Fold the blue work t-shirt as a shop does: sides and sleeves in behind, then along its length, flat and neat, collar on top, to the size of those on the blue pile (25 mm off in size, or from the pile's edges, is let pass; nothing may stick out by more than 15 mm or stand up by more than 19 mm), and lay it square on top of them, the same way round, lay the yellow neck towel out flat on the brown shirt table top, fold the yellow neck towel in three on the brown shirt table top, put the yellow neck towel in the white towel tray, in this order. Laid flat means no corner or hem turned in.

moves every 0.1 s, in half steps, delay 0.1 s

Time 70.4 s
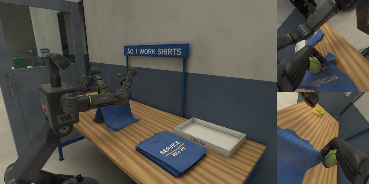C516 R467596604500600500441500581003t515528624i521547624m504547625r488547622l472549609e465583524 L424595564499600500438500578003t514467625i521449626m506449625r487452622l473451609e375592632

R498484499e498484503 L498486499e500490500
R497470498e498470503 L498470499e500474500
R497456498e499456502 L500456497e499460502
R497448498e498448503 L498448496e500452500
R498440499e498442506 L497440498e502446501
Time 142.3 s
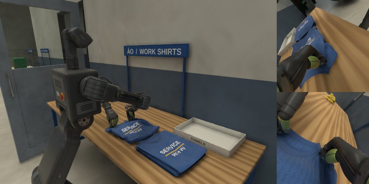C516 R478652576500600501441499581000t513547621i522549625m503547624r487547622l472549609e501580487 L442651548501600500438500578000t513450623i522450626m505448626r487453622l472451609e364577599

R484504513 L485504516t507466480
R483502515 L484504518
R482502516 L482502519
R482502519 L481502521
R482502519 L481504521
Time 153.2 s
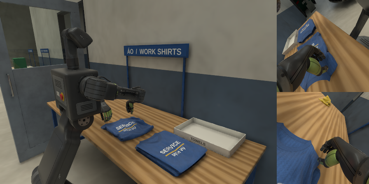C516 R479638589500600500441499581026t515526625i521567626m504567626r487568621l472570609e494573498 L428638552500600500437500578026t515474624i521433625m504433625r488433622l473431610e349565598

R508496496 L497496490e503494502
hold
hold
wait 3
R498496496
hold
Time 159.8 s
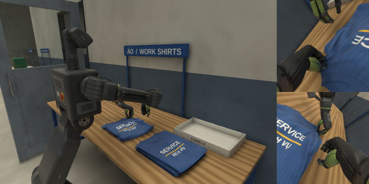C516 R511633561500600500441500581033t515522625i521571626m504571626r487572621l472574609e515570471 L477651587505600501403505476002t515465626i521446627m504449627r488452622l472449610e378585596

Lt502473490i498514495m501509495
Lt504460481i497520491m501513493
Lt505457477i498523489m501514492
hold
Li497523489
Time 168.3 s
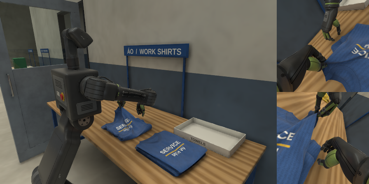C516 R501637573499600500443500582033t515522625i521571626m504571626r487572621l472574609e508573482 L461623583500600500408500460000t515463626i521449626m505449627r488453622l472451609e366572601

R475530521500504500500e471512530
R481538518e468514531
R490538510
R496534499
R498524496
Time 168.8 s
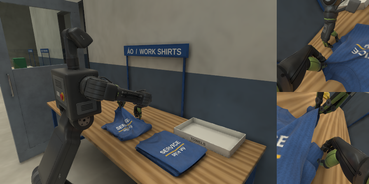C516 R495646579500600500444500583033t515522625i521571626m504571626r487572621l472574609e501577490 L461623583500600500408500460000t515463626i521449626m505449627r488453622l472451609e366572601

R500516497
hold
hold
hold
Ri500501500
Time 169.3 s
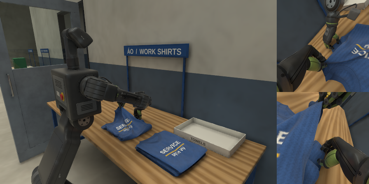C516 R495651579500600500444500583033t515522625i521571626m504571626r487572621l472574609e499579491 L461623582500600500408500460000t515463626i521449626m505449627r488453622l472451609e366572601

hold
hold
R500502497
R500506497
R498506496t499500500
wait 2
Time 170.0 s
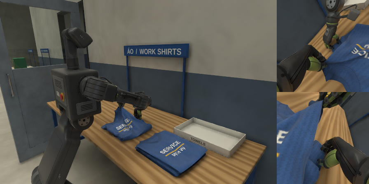C516 R495651579500600500444500583034t515522625i521571625m504571626r487572621l472574609e498579491 L461623582500600500408500460000t515463626i521449626m505449627r488453622l472451609e366572601

Rm501501499
hold
Rt499500499i501502500
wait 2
Rt499499500m500501500r500499500l500499500
Rt500504500i500499500m499500500r500496500l500496500
Rt501510499i499496500m500498500
Rt501515497i499493499m500497500
Rt501511498m500497500r500498500l501498500
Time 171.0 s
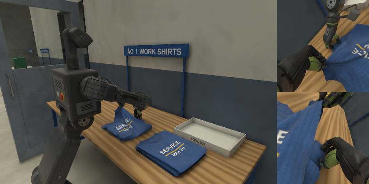C516 R495651579500600500445500583031t515525624i521570625m504571625r487568621l472571609e498579491 L461623582500600500408500460000t515463626i521449626m505449627r488453622l472451609e366572601

Rt500504499i500496499m500498500r500497500l501497500
Rt500498501i500498500r500496500l500496500
Rt499496502i500500501
Rt499495502
Rr500499500l500498500
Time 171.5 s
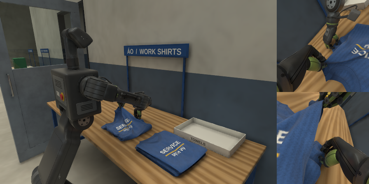C516 R495651579500600500444499583019t516532623i521566625m504568624r487564621l472566609e498580491 L461623582500600500408500460000t515463626i521449626m505449627r488453622l472451609e366572601

Rm500499501r500498500
hold
Rl500499500
Rm500499500r500499500
hold
hold
Rl500499500
Rt500497501
hold
hold
hold
Rr500499500
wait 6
Rt500501500i500498500m500498500
Rt501512496i500492498m500495498
Rt502525491i500486496m500492498
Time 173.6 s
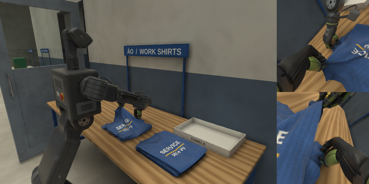C516 R495651579500600500444500583019t515531624i521565625m504566625r487560621l472563609e498579491 L461623582500600500408500460000t515463626i521449626m505449627r488453622l472451609e366572601

Rt504533484i500481493m500490496l501499500
Rt503525487r500499500
Rt503523488i499484494m500492497r500498500l500498500
Rl500498500
Rt503523488i498483494r500498500l500497500
Rt503524488i499482494m501492498r500498500
Rm501492497
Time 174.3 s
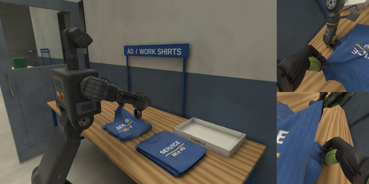C516 R495651579500600500444500583002t516543621i520560624m504560624r487558621l472559609e498580491 L461623582500600500408500460000t515463626i521449626m505449627r488453622l472451609e366572601

Rt504525487i500481493m501491497r500498500l500498500
Rt503526486i499480492m500490496r500498500
hold
Rl500499500
Rr500499500
hold
Rm501490496
hold
Rt504527486i500479492
Rl500499500
Rr500499500
Rt503528485m501489496
Ri498478491l500499500
Rr500499500
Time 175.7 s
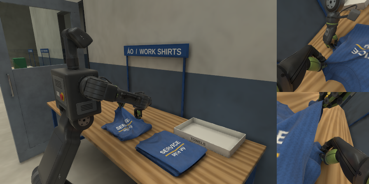C516 R495651579500600500444500583001t517543622i522560625m504559625r487554621l472556609e498579491 L461623582500600500408500460000t515463626i521449626m505449627r488453622l472451609e366572601

Rl500499500
Rt502529484m500488495r500499500
Rr500499500l500499500
hold
Rt502530484
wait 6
R501494493500502500500 L498492499
R502484491500506500500 L497484498
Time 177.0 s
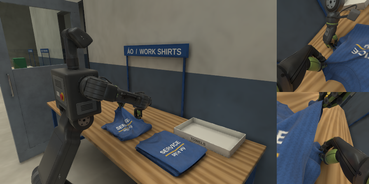C516 R495651580500600500445500583001t518543622i526559626m505559626r487552621l472554609e498579491 L461623582500600500408500460000t515463626i521449626m505449627r488453622l472451609e366572601

R504466488500508500500r500499500 L494472498500498500500
R504450485500510500500 L493464499500496500500
R505438484500514500500m500488494 L492456501
R506432482500516500500e540452473 L492452501502496501500
R508430481500516500500 L490450503
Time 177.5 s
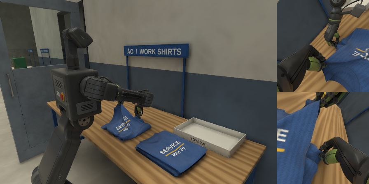C516 R496642577500600500452500588001t518543622i526559626m505559626r487551621l472554609e506574484 L460616583500600500409500458000t515463626i521449626m505449627r488453622l472451609e365569601

R509432479500516500500 L492452504500496500500
R509434479500518500500 L492452504500496500500
R510434477500520500500 L493452502501496498500
R510436475500522500500l500499500 L493452502501496498500
R512436472503524500500e523448467 L493452502501496498500
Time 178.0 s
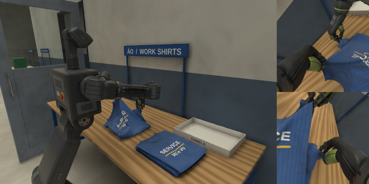C516 R499624572501600500467500595001t518543622i526559626m504559626r487551621l472554609e516561476 L458603585500600500411501455000t515463626i521449626m505449627r488453622l472451609e364564602

R514436470503524500500 L493452505501496498500
R514438470500526500500i493479491 L493452505501496498500
R515438468500526500500 L495452503501496498500
R516438467501526498500i496478491 L495452503501494498500
R516438464501524498500i503477490 L493454502501494498500e502478504
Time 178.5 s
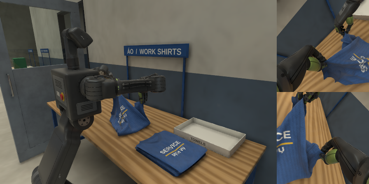C516 R503607565502600502490498600001t515543622i517560626m504557625r487551621l472553609e521548466 L456590587502600501413502451000t515463626i521449626m505449627r488453622l472451609e364560603

R516440464503524500500 L493454502501496498500
R516440464503526500500t505530483 L492454504501496498500
R516442464501526498500 L493454505501496498500
R516442464501524498500i496477490e502464468 L493454505501496498500
R517442462503524500500e500462467 L493454505502496497500
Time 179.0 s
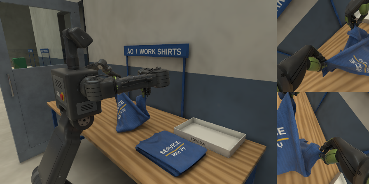C516 R508591556504600503514496599001t517543622i524559626m504558625r487551621l472553609e523539456 L454579589503600503415504448000t515463626i521449626m505449627r488453622l472451609e364555604

R517444460503524500500 L492456504502496497500
R514444460503524500500 L492456504502496497500
R515446458504524498500t503531483m500489495 L492458504502496497500
R516446457504524498500 L492458504502496497500
R515446456504524498500m501488495 L492458504502496497500
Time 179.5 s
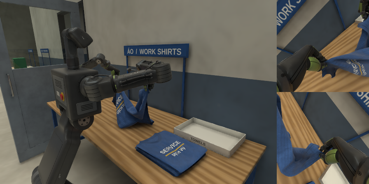C516 R512577546506600506536493593001t517543622i524559626m504558625r487551621l472553609e523530447 L453567591506600505417508444000t515463626i521449626m505449627r488453622l472451609e364551604

R513446454504524498500r500499500 L492458504502496497500
R513446454504524498500 L491458505504496495500
R513448454504524498500l500499500e492474465 L491458505504496495500
R512448453504524498500e491474467 L491460505502496497500
R513450452504524498500e491478467 L491458505502496497500
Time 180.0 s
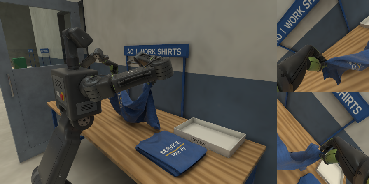C516 R517562535509599509557488582001t516543623i524559626m504558626r487550621l472553609e522524437 L451556593509599508420512442000t515463626i521449626m505449627r488453622l472451609e365547605

R513450452504524498500 L491458505502496497500
R513450452504524498500 L492460504502496497500
R511450450506524499500 L491458505502496494500
R510450452506524499500 L491458505
R509452451506524499500 L489458504504498495500
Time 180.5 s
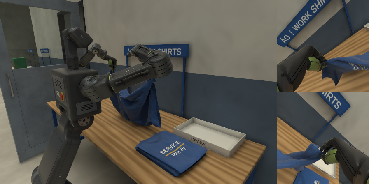C516 R521549522513599511573483566001t516543623i524559626m505558626r487550621l472552609e519519427 L449546595513599510422516439000t515463626i521449626m505449627r488453622l472451609e366544605

R510452449507524498500 L488458503505500494500
R508452448508524499500 L485458503505500494500
R508452448508524499500 L485458503505500494500
R508452448507524498500e484484469 L483458502505500494500
R507454447508524496500 L483458502504500495500
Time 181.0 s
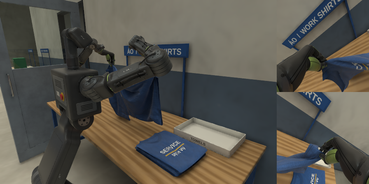C516 R524536509517597515586478546001t515543623i524558626m505558626r487550621l472552609e516516419 L446535597518597514424523439000t515463626i521449626m505449627r488453622l472451609e365540604

R504454447510524497500 L483458499504500495500
R504456447508524499500 L483458499505500494500e495482496
R504460450508522499500 L484460500505500494500
R502464456507520498500 L484466500504500495500
R500472467506514499500t505531483 L488476498502500497500
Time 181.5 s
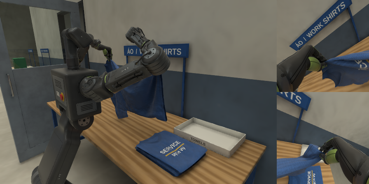C516 R526525495522596519593474524001t515543622i524558626m505559626r487550621l472552609e512514412 L442524598523596518425529440000t515463625i521449626m505449627r488453622l472451609e364537604

R502482478503510500500 L491482498
R502490488
hold
L498498499
hold
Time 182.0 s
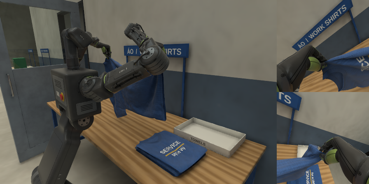C516 R526521490524595519595473516001t515543622i524558626m505559626r487550621l472552609e511513410 L440520598524595519425530441000t515463625i521449626m505449627r488453622l472451609e364535604

R497498498 L497498498501500498500
hold
hold
hold
R498498499
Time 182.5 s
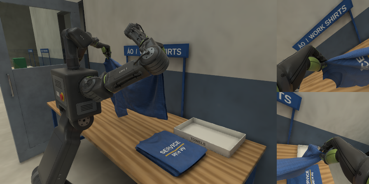C516 R526521490524595519595473516001t515543622i524558626m505559626r487550621l472552609e511513410 L440520598524595519426531441000t515463625i521449626m505449627r488453622l472451609e364536604

hold
hold
hold
R497498498
hold
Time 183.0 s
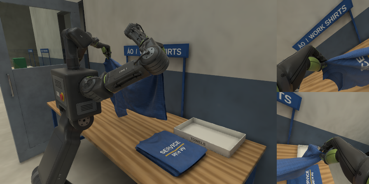C516 R526521490524595519595473516001t515543622i524558626m505559626r487550621l472552609e511513410 L440520598524595519426531441000t515463625i521449626m505449627r488453622l472451609e364536604

hold
hold
hold
hold
hold
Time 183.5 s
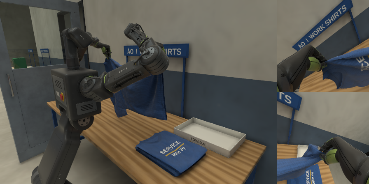C516 R526521490524595519595473516001t515543622i524558626m505559626r487550621l472552609e511513410 L440520598524595519426531441000t515463625i521449626m505449627r488453622l472451609e364536604

hold
hold
hold
hold
hold
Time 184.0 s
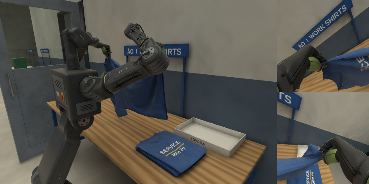C516 R526521490524595519595473516001t515543622i524558626m505559626r487550621l472552609e511513410 L440520598524595519426531441000t515463625i521449626m505449627r488453622l472451609e364536604

hold
hold
hold
hold
hold
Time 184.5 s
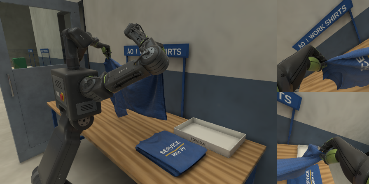C516 R526521490524595519595473516001t515543622i524558626m505559626r487550621l472552609e511513410 L440520598524595519426531441000t515463625i521449626m505449627r488453622l472451609e364536604

hold
hold
hold
R500498497502504501500
R498498496502508501500
R498498496500512503500e493484505 L497496498
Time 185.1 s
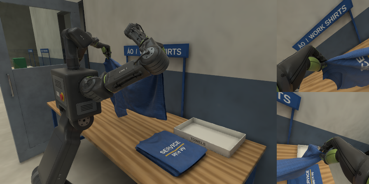C516 R526521490524595519595473514001t515543622i524558626m505559626r487550621l472552609e511513410 L440520598524595519426531441000t515463625i521449626m505449627r488453622l472451609e364536604

R498496496501516506500e488474503 L496496499499500502500e494490498
R498496493502520507500e485470503 L494496498e490488497
R499496492502522507500e484470508 Le490490497
R501496493502524507500e484470508 L495496496500500500500
R501496493502524507500e484470510 L494496498499500502500
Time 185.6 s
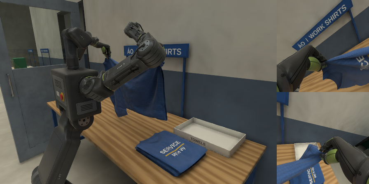C516 R526521489522596516598479497001t514543623i524558626m505559626r487550621l472552609e508507411 L440520598524595519425530441000t515463625i521449626m505449627r488453622l472451609e362534603

R501496493502524507500
R501498493502524507500e487476513 L497498498499500502500
R501498493502524507500i496478490e481472511 L495498496
R499496492502524507500 L495496496
R499496492502524507500e486476514 L494494498499500502500
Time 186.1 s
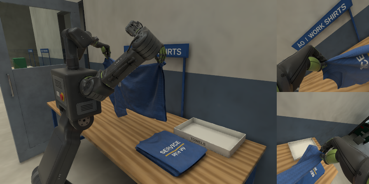C516 R527520488519597514595485474001t513543622i520558626m505559626r487550621l472552609e504499414 L439520598522596517425528440000t515463625i521449626m505449627r488453622l472451609e362534603

R499498492502524507500i501477490e482472514 L494496498
R499496492502524507500
R501496493502524507500t508532483 L495498496
R501498493501522506500m500487494e493486515 L495496496499500502500
R501498493501518506500e487484510
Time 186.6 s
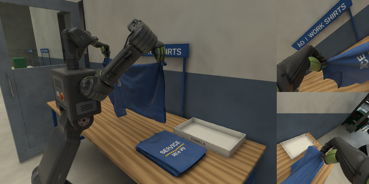C516 R527520486515598512588492453001t512542623i520557626m505559626r487550621l472552609e501494418 L438520598521596517425527440000t515463626i521449626m505449627r488453622l472451609e362533603

R499498494502514504500 L497496498
R499498494502510501500
Re495494503
hold
hold
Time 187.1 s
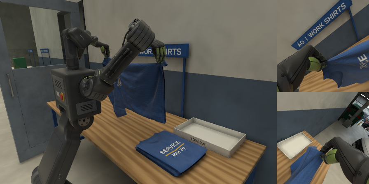C516 R527520485514598511583494444001t512543623i520557626m504559626r487550621l472552609e498491420 L437519598521596516424526440000t515463626i521449626m505449627r488453622l472451609e362533603

hold
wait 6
R493498492499498502500 L492498494
R489498488499494502500 L487498490499500502500e488492496
R481496482499490502500 L480496484e478488493
R475496477497486500500 L473496479499498502500e481488492
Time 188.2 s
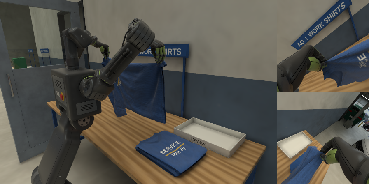C516 R526520484513599510585494447001t512543623i520558626m504559626r487550621l472552609e498491419 L436520597520597516424525440000t515463626i521449626m505449627r488453622l472451609e361533602

R470498471496484502500e489506468 L467498474498500503500e479490494
R468498470496482502500e487506464 L466498473496500505500e476490491
R466498468496480502500e489510463 L464496471e478492493
R466498468496480502500e490510464 L464498471498500503500e483496492
R466498468493482502500e489510466 L464498471496500505500e481494492
